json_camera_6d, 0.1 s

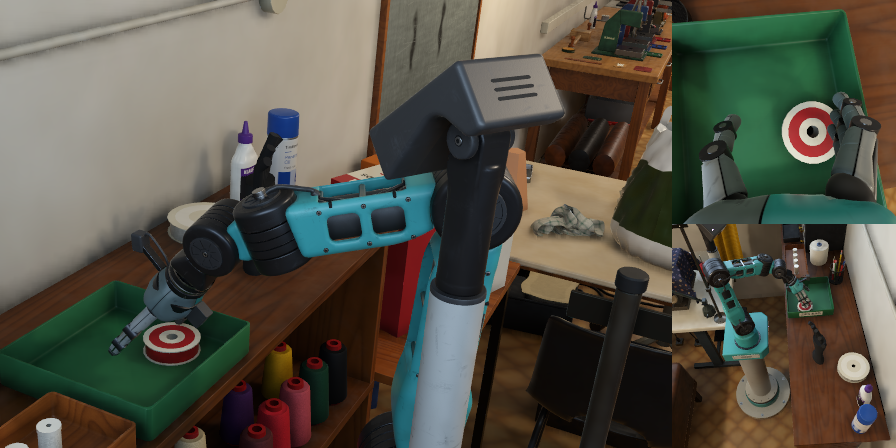R -259 139 1163, -55 55 64, 51 -39 77, 96, tips 0 -55 123, 19 56 124, 0 56 124, -19 56 124. Camera 669, 7 -91 -40
{"arm": {"position": [-0.259, 0.139, 1.163], "rotation": [-0.669, -0.741, 0.063, 0.506, -0.391, 0.769], "gripper": 0.096, "thumb": [0.000, -0.055, 0.123], "index": [0.019, 0.056, 0.124], "middle": [0.000, 0.056, 0.124], "ring": [-0.019, 0.056, 0.124]}}

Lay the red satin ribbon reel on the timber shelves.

{"arm": {"position": [-0.256, 0.138, 1.166], "rotation": [-0.605, -0.779, 0.166, 0.640, -0.351, 0.683], "gripper": 0.080, "thumb": [0.000, -0.038, 0.126], "index": [0.019, 0.048, 0.126], "middle": [0.000, 0.048, 0.126], "ring": [-0.019, 0.048, 0.126]}}
